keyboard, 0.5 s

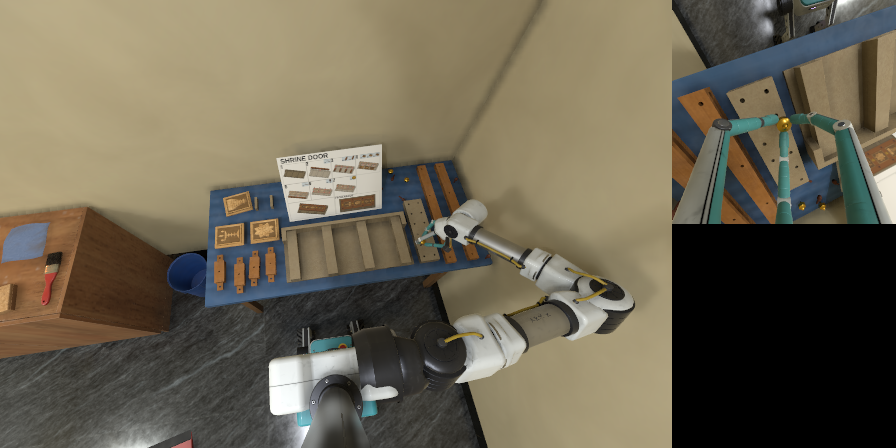R 347 1078 438, -23 97 9, -73 -23 64, 21, tips 0 -16 200, 14 9 200, -15 8 199. Base. Camera 1156, -1 90 43, 100 1 0

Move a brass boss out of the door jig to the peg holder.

> d1 x15
